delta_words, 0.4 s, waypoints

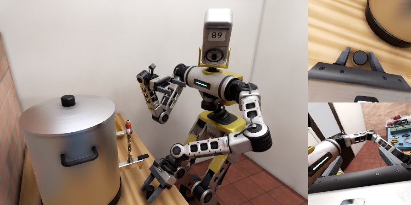R 103 356 997, 77 7 -63, -64 6 -77, 110. L -30 676 653, -63 71 -33, -47 0 88, 56. Base. Camera 702, 0 40 92, 100 0 0

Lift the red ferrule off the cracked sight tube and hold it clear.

R right 0 L right 10 up 43 away 6 tipaway 0 B500500500
